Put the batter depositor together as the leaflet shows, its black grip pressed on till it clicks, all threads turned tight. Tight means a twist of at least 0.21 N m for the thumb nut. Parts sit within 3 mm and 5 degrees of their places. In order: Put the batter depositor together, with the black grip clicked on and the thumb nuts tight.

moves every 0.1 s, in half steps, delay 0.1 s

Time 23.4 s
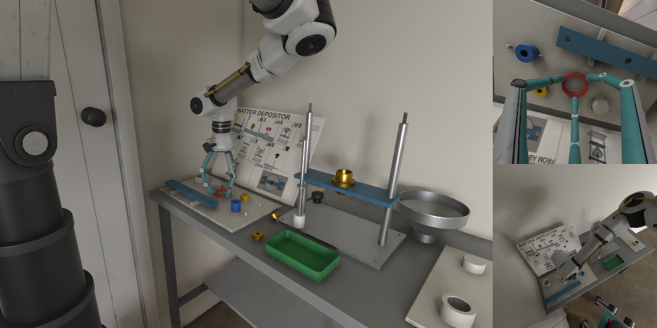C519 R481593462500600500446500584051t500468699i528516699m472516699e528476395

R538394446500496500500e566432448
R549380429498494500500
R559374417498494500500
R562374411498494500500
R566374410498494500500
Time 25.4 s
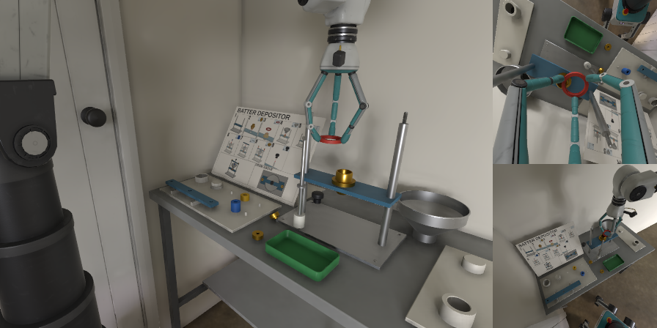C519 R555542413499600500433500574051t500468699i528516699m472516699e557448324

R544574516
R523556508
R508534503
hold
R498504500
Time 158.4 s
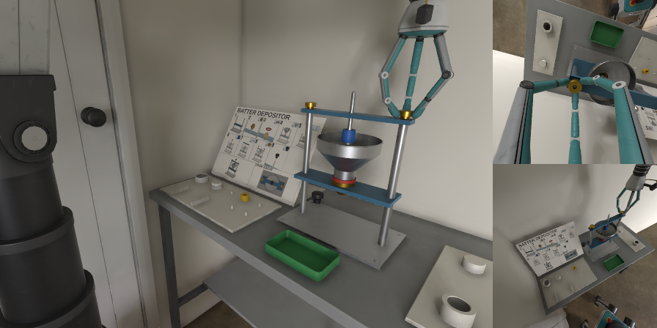C519 R583521395500600500468500595024t500482698i516509699m484510699e554450307

R496496499500644500500i483493494m514488494
R496496499500644500500
R498496500500644500500
R498496500500646500500
R498496500500646500500
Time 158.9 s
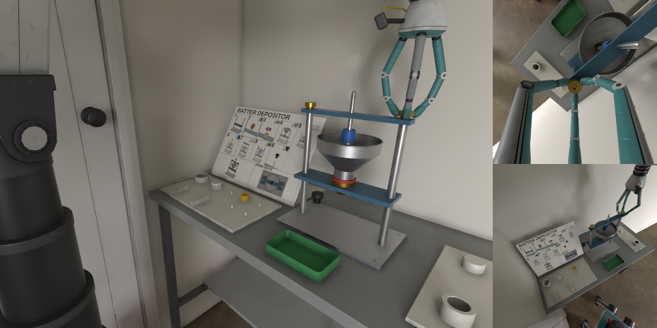C519 R583521395500600500563500578024t500482699i516509699m484509699e555450308

R496496499500644500500
R496496497500644500500i483492494m516488493
R496496497500644498500
R496496497500644498500
R496496499500644500500
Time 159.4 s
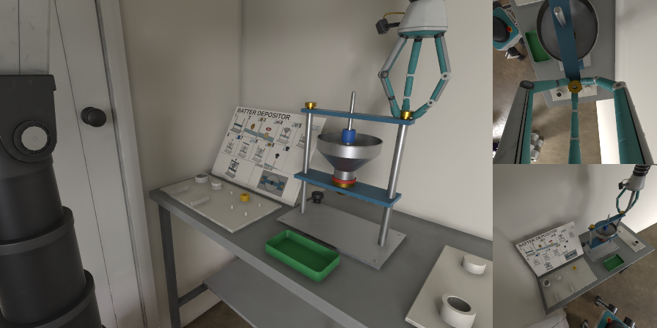C519 R583521395500600500599500489024t500482699i516509699m484509699e554450307

R498496500502644500500
R498496500502644500500
R496496499500638500500
R496496499500600500500
R496496499500558500500
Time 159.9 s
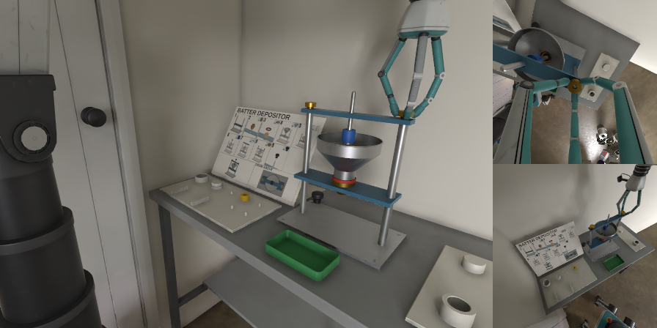C519 R583521396500600500546500411024t500482699i516509699m484509699e554451307

hold
Rt500514496i482491494m518488493
hold
hold
R496496497500498500500t500507498i491495497m509493497
R498496498500490500500t500499500i499500500m500499500
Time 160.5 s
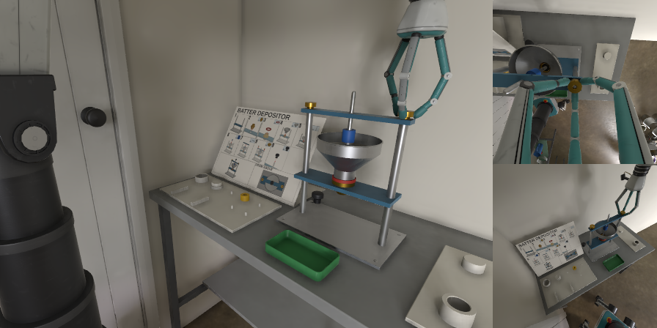C519 R583521396500600500530500405024t500482699i516509699m484509699e554450307

R496496499500454500500i501501500m499500500
R496496499500414498500t500499500i501501500m499501500
R496496499500382498500t500499500i502501500m499501500
R496496497500366498500t500498500i502501500m499502500
R498498498500360500500t500497500i502501500m498501500
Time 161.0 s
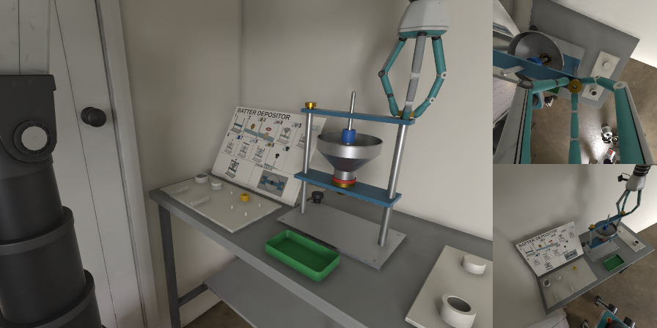C519 R583520396500600500570500429029t500479699i518511699m482510699e554450307

R498498500500358500500t500497500i502501500m497502500e502496500
R498498500500358500500i502501500
R496496499500356500500t500498500
R496496499500356500500
R496496499500356500500i501500500
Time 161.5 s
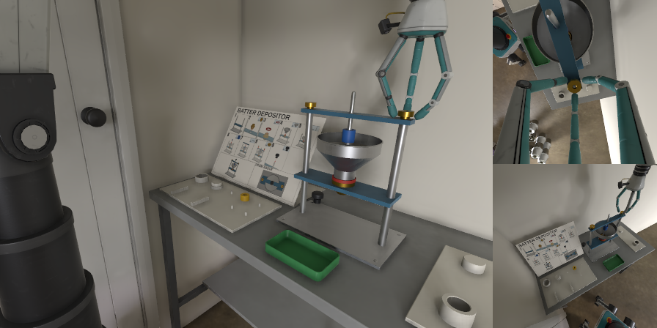C519 R583520395500600501598500520037t500475699i521513699m478512699e554450307

R496498499500358498500
R496498499500358498500
R496498497500358498500t500500501
R496496497500356500500
R498496500498356500500
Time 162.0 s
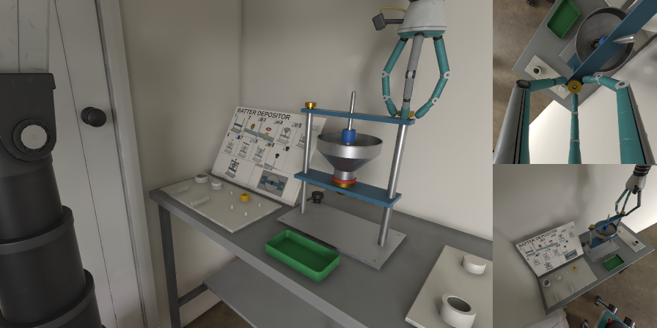C519 R583521395500600501537499593038t500475700i522512699m478512699e554450307

R498496500500358500500
R496496499500358498500
R496496499500358498500
R496496499500356498500
R496498499500356500500
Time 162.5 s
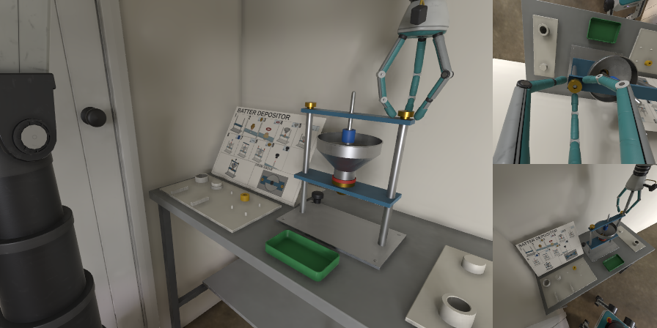C519 R583520395500600501442500581038t500475700i522512699m478512699e554450307

R498498500500356500500
R496498499500358500500
R496496499500358498500
R496496499500364498500
R496496499500400498500
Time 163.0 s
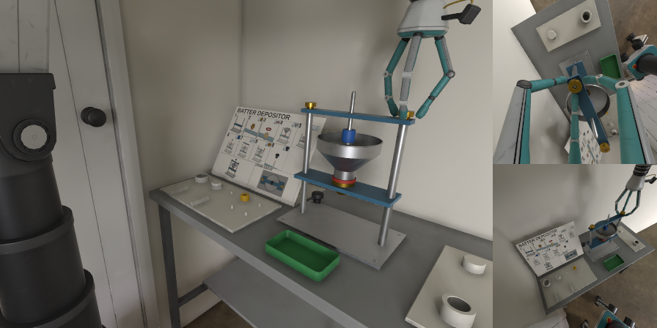C519 R583521396500600500400500496038t500475700i522512699m478512699e554450307

hold
hold
hold
R498496498500498500500
hold
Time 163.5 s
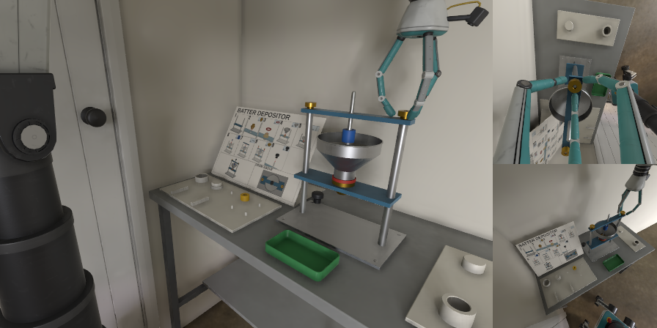C519 R583520396500600500407500463038t500475700i522512699m478512699e554450307

hold
R496498499
hold
hold
R494498499
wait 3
R498496500t500504500i498499500m502499500
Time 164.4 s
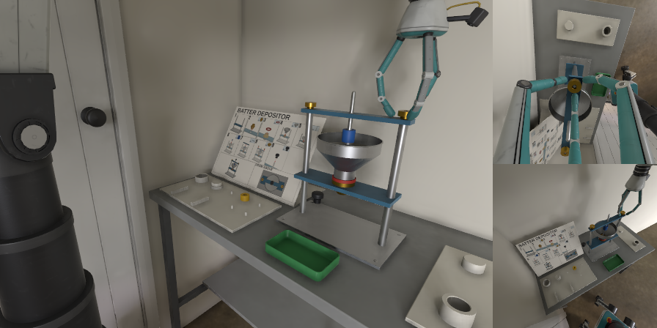C519 R583521395500600500407500462038t500475700i522512699m478512699e554450307

R498494500500502500500t500506500i496498500m504498500
Rt500506500m504498500
R496496499500510500500t500505500i496498500m504498500
R496496499500546500500t500501499i496498500m504498500
R496496499500588500500t500506498i496497499m505497499
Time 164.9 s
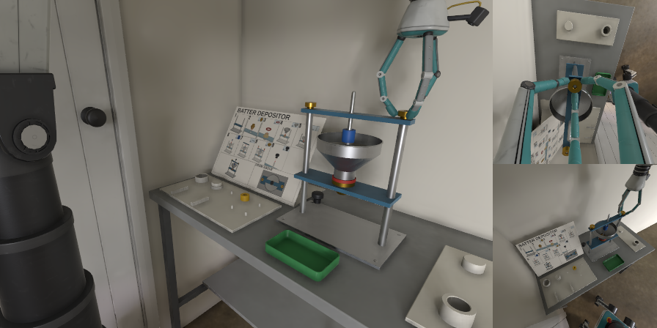C519 R583520396500600500405500469028t500480700i518510700m483510700e554450307

R496496499500622500500t500514495i485492494m515491494
R496498499500638500500t500522492i475487489m523485489
R496498499500646500500t500522492i474487489m524484489
R496496499500648500500m522484490
R494496499500648500500t500522492i474487489m524483489
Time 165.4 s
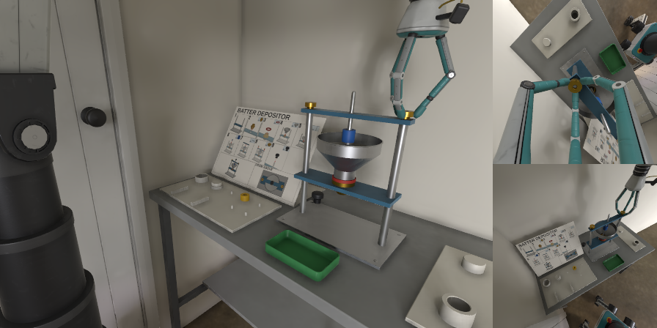C519 R583521396500600500418500557023t500482699i516509699m485510699e554450307

R496496499500648500500i473486489
R496496499500648500500
R496496499500648500500
R496496499500648500500
R496496499500644500500
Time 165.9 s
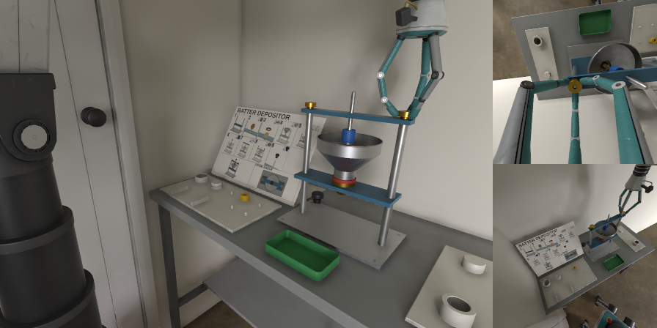C519 R583521395500600500507500600023t500482699i516509699m485510699e554451307

R496496499502626500500
R496496499502604500500m524482489
R496496499500586500500
R496496501500578500500
R496496501500574500500
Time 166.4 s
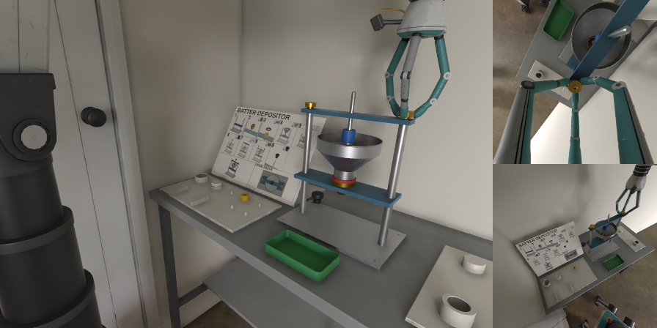C519 R583521395500600500572500569023t500482699i516509699m485509699e554451307

R496496499500572500500
R496496499500562500500
R496496499500552500500
R496496499500546500500t500521493i473487489m523481489
R496496499500542500500
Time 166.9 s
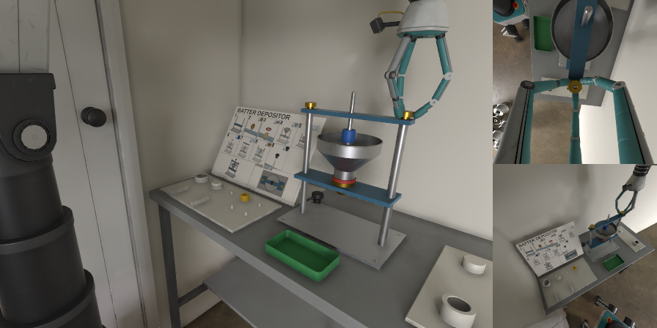C519 R583521395500600500594500533023t500483699i516508699m485510699e554451307

R496496499500540500500
R496496499500538500500
R496496499500532500500i472489489m522479489
R496496501500526500500
R496496501500520500500
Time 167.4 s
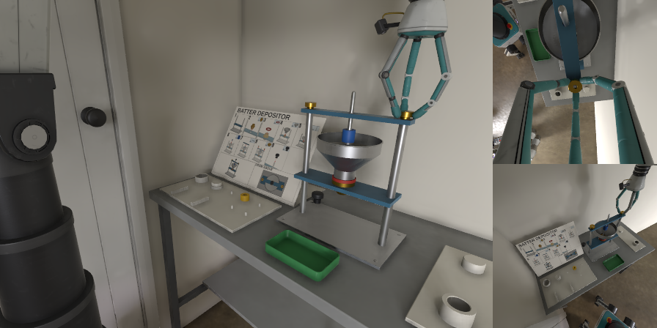C519 R583521395500600500600500509023t500483699i517508699m486511699e554451308

R496496501500516500500i472491489m520478489
R496496499502514498500
R496496499502514498500
R496496499500514500500t500520494i471492489m520477489
R498496502500514500500
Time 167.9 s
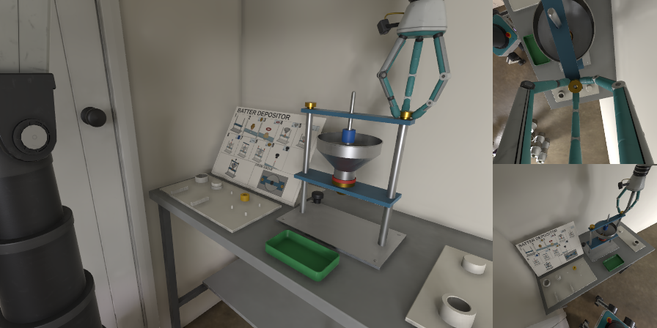C519 R583521395500600500600500499023t500483699i517508699m486511699e554451307

R498496502500514500500m519476488
R496496499500516500500
R496496499500516500500i471493489m518476489
R496496499500516500500
R496496499500514500500t501519493i471494489m517476489
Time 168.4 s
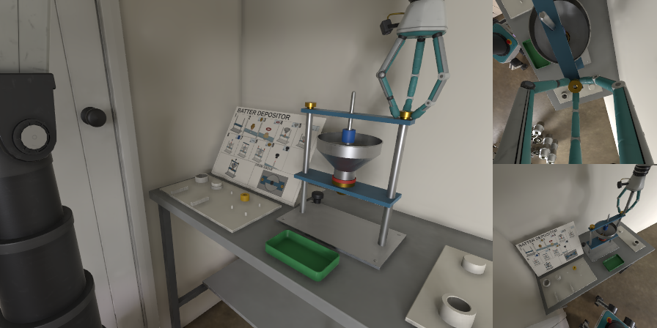C519 R583521395500600500600500490023t500482699i517508699m486511699e554451307

R496496499500498500500
Rt501519494i471495489m517475489
hold
hold
Rt501519494m517474489
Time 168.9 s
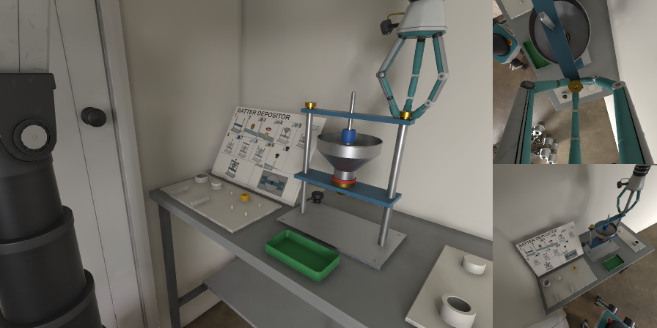C519 R583521395500600500600500492023t500482699i516508699m485510699e554451307

Rt500513496i480494493m514484493
Rt500504499i494499498m504495498
Rt500499500i500501500m500501500
Rt500499500i501501500m499500500
Rt500498500i501501500m498500500
Rt500498500i501501500m498500500
Rt500493500i505504500m494502500
Rt500489500i509506500m489504500
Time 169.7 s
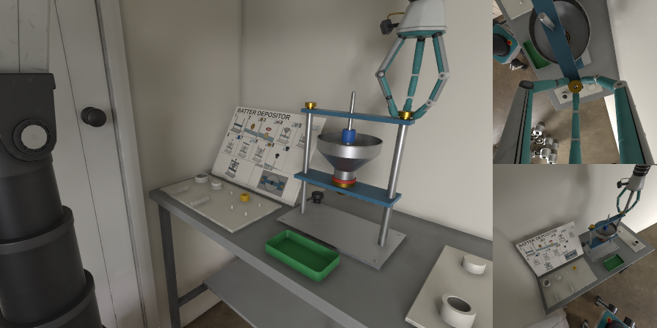C519 R583521396500600500600500491030t500479699i519509699m483513699e554451308

Rt500490500i508506500
hold
hold
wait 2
R496488497
R498476502
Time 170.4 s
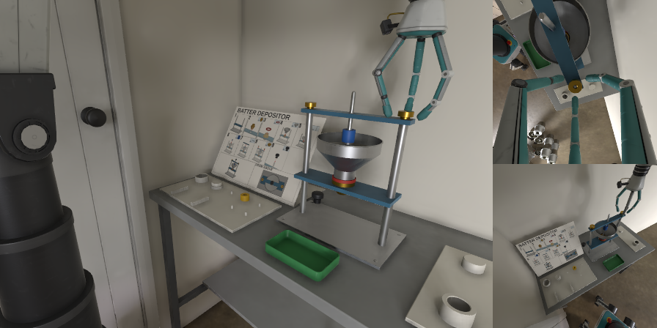C519 R583521395500600500600500491052t500468699i528516699m472517699e554451307

R500456512
R503448531500498500500
R507462564500494500500
R512486597500490502500
R506516619498486502500
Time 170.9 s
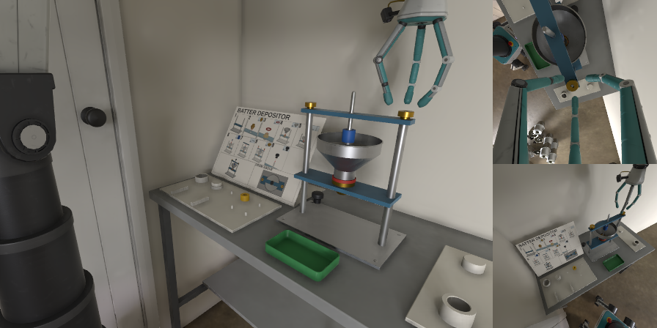C519 R584513402500600501600501493052t500468699i528516699m472517699e556459318

R501536626498486502500
R489552624498486500500
R482560619500486500500
R475568613500486500500
R470576606500486500500
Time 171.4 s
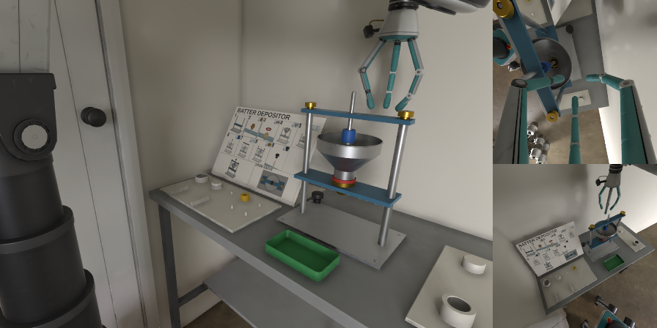C519 R584523426497600499600503502052t500468699i528516699m472517699e553473345

R461584597500486500500
R453590585500486500500e469536574
R443596571500486500500e470538558
R437600560500486500500e470540546
R433606549502486500500
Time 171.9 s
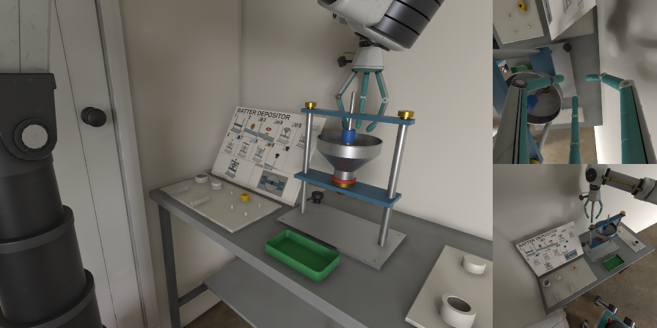C519 R575541445496600498599504512052t500468699i528516699m472517699e547480360

R432606539502486502500
R440596528
R454582521500494500500
R469564513
R483546505
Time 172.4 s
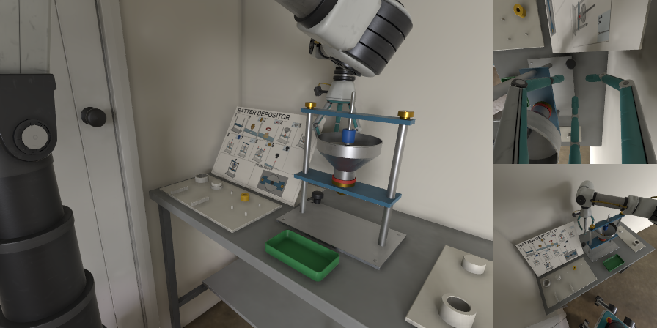C519 R564561452495600497598505519052t500468699i528516699m472517699e541489365

R490526500
R494512499
hold
hold
hold
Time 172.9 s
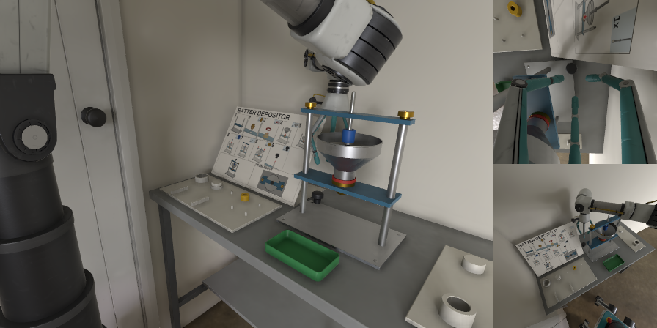C519 R563566453496600497598505520052t500468699i528516699m472517699e540490365

hold
hold
R498494498
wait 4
Re508484501
Re518464499
Re527446498
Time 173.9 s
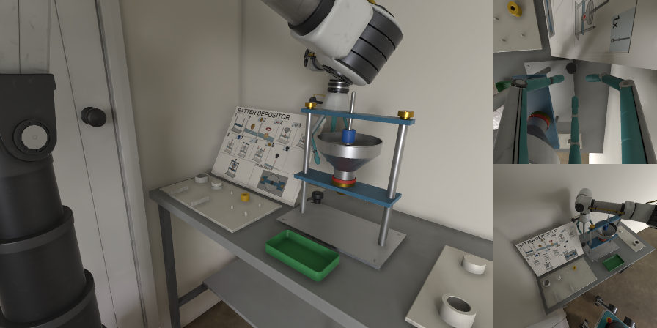C519 R563566453496600497598505520052t500468699i528516699m472517699e542488365

Re528438501
Re526434502
Re523434506
Re519436507
Re516436511
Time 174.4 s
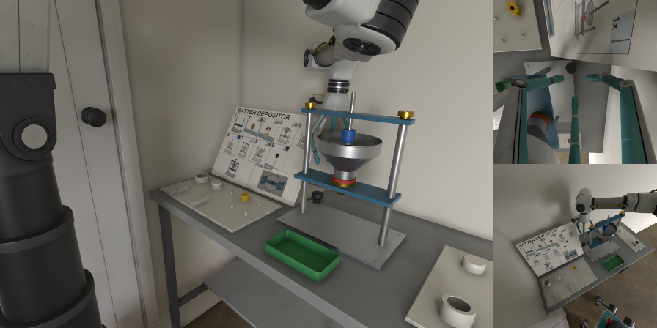C519 R563566453496600497598505520052t500468699i528516699m472517699e547475365

Re513436516
Re509438516
Re507438521
Re503440521
Re500442526
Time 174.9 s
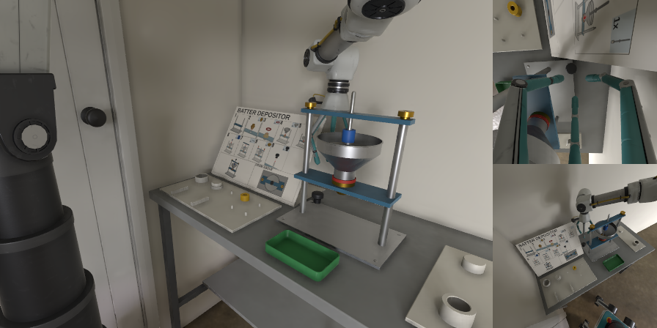C519 R563566453496600497598505520052t500468699i528516699m472517699e549462368

Re496440526
Re493440531
Re490442535
Re485442538
R498496498500500500500e483444540
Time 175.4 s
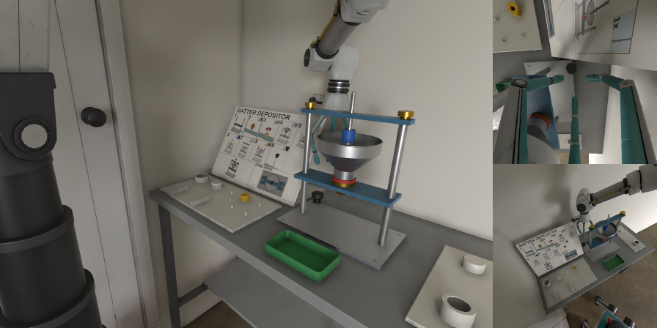C519 R563566453496600498598505520052t500468699i528516699m472517699e548450374

Re481452541
hold
hold
hold
R498496498
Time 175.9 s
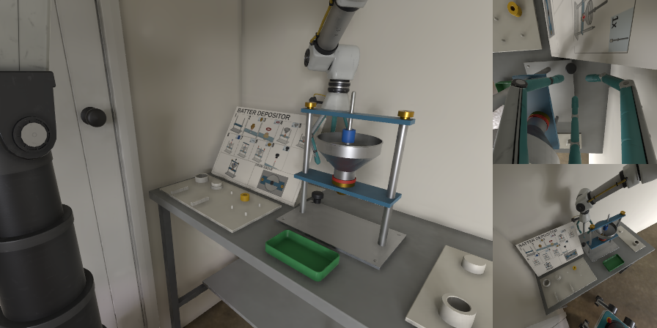C519 R563566453495600498598505520052t500468699i528516699m472517699e546443379

hold
hold
R492512499500498500500
R488530500500496500500e497536504
R482550499498494500500e495556507
R478560500498492500500e494570509
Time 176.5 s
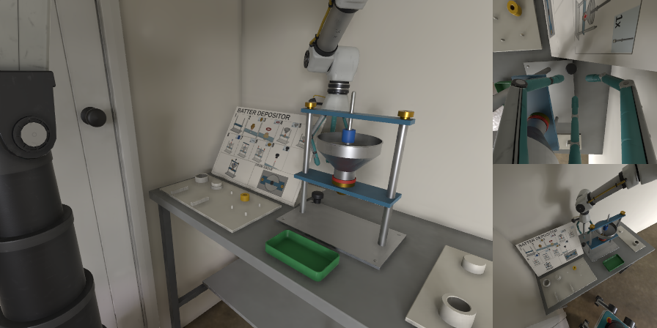C519 R562568453495600497598505521052t500468699i528516699m472517699e545446379

R478566498498492500500
R476570498498494500500
R480570497498496500500
R482570497
R487562496500498500500
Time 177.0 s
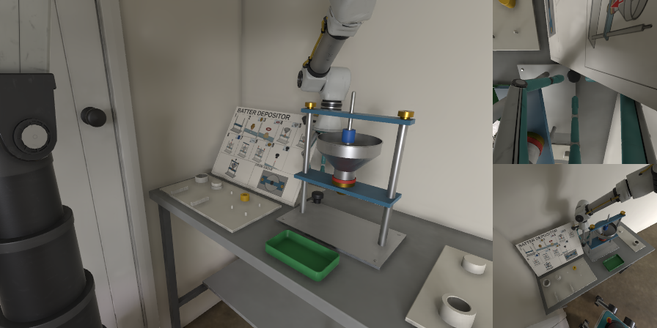C519 R558582453495600495597506525052t500468699i528516699m472517699e543458382

R490552496
R492538497
R494528497
hold
R496506497
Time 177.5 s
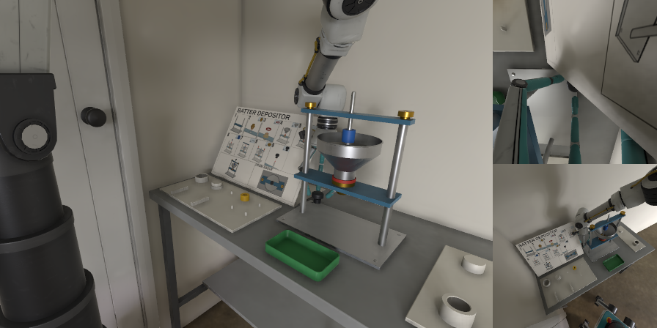C519 R557592452495600495596506526052t500468699i528516699m472517699e540464384

hold
hold
hold
Rt500505500i496498500m504497500
Rt500511500i491495500m509494500
Rt500511500i490494500m510494500
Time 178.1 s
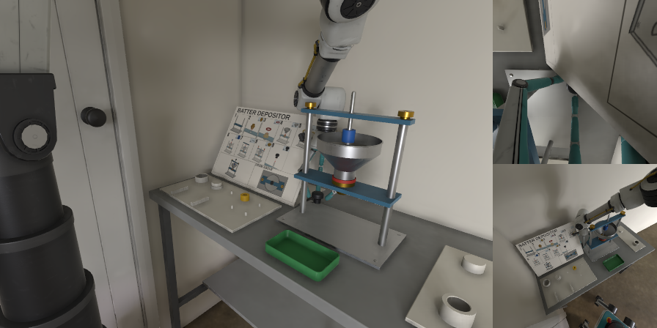C519 R557593452495600495596506526043t500473699i524514699m476514699e540464384

Rt500503499i496498499m504498499
Rt500509497i488493496m512493496
Rt500516494i479488492m520488492
Rt500519494i475486491m524486491
Ri476486491
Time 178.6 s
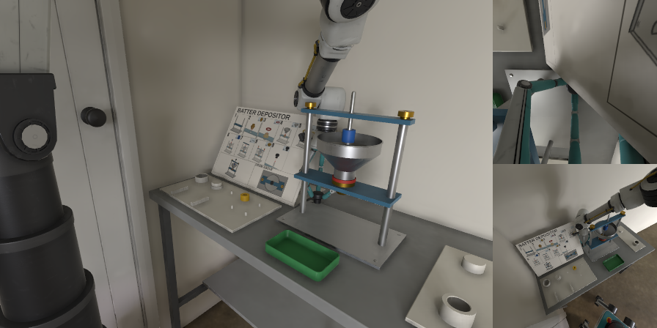C519 R557593452495600495596506526030t500479698i519512698m481511698e540464384

Ri476485491
Ri477485491
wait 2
R496494499
R496492499
R498486500
R498474500e502486500
R502460500e506480499
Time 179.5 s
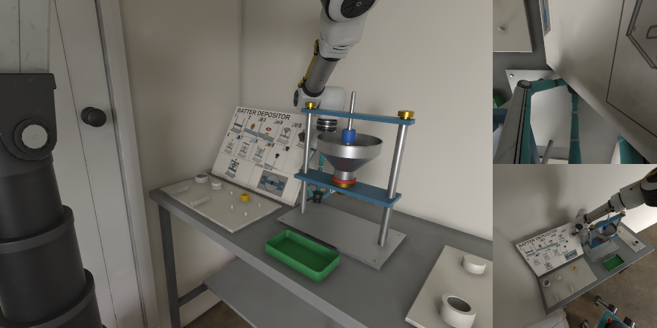C519 R557592452495600495596506526030t500479698i519511698m481511698e541463384

R505446505e507470495
R515432509e507468497
R526422517
R535412522
R542400525
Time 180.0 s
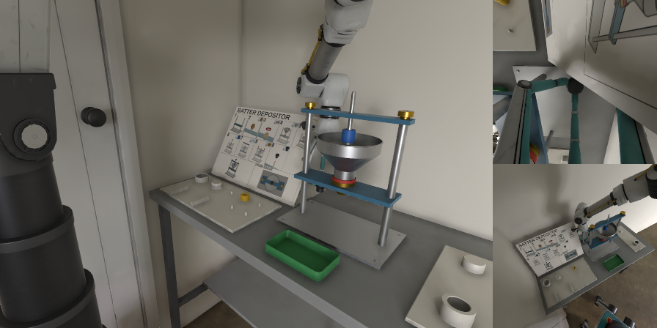C519 R560581454495600495596506526030t500479698i519511698m481511698e543456383

R544388516
R539380498e514444478
R532374481500500498500
R524372466
R518374456t500517495i477484491
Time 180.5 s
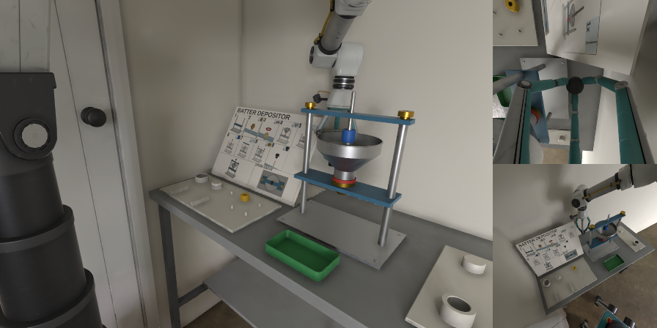C519 R569558456496600496596505526030t500479698i519511698m481511698e547444377

R513376449500500500500
R509378445e525442425
R506378442e521444424
R502380440500500500500t500518494i475484489m524485490e519452424
R502380440e515458421
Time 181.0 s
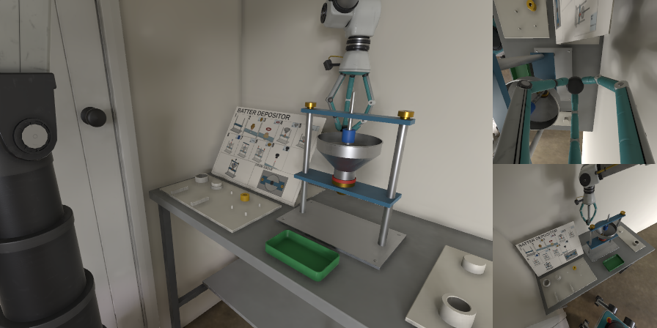C519 R572534445496600496596505526030t500479698i519511699m482511698e552431361

R501382437t500520494i473483488m526484489e513466423
R499382435i473483489e509468420
R497384433m526485489e507474422
R494386430500500500500e506478420
R486392425
